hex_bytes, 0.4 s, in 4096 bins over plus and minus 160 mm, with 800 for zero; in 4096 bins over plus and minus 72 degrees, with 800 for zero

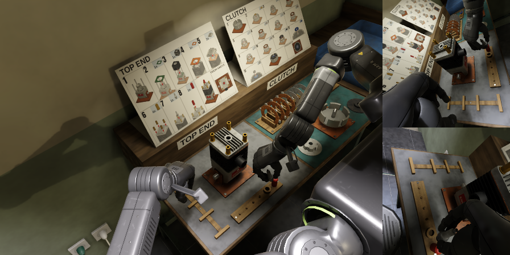R 177 831 548, 25 97 -3, -95 26 17, 13, tips 14 31 125, 24 58 126, 6 61 125, -10 40 59, -21 40 53. L -81 695 420, 0 100 0, -37 0 -93, 13, tips 15 -27 124, 15 -67 125, 7 -44 74, -10 -40 66, -22 -39 59. Base. Camera 1787, -7 72 69, 100 10 0

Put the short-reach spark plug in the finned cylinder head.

8256733FD8C866C3F0FE980C8018008008008008008008008028097ED7FE8067EE7FB800802800800800DE3800800800800800800800800800800800800800800800800800800
